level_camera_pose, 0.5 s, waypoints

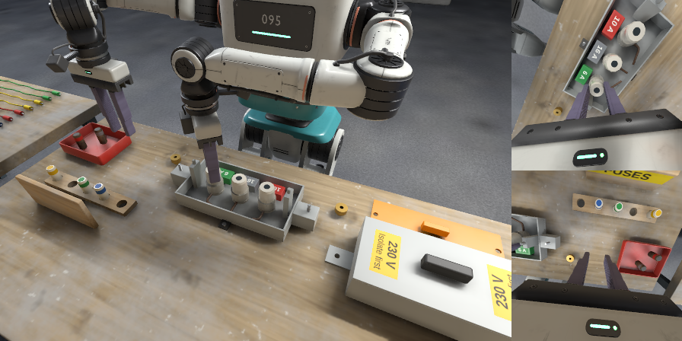R -338 394 584, 0 100 0, -91 0 41, 36. L -109 448 482, 0 100 0, 28 0 -96, 35. Base. Camera 521, -1 68 73, 100 2 0
R415598396500600500409500541036 L473612370500600500528500404035 B500500500

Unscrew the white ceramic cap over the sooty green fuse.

L472612370500600500599500483000
